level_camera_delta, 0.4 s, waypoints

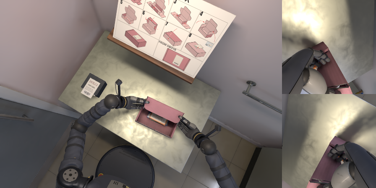R 231 1051 93, -68 21 70, 31 95 1, 76, tips 15 0 124, 21 90 126, 5 91 125, -12 90 121, -28 91 109. L 28 1051 188, 97 21 -8, 18 -95 -25, 78, tips 15 -1 124, 21 -94 125, 5 -95 125, -13 -94 121, -28 -96 107. Base. Camera 1231, 0 98 22, 100 0 0

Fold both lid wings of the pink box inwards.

R499501501500501501500t500501500i500502500m500501501r500499500l500500500 L502501499499500499496t501498500i500501500m499501500r501499500l500500500 B500500500
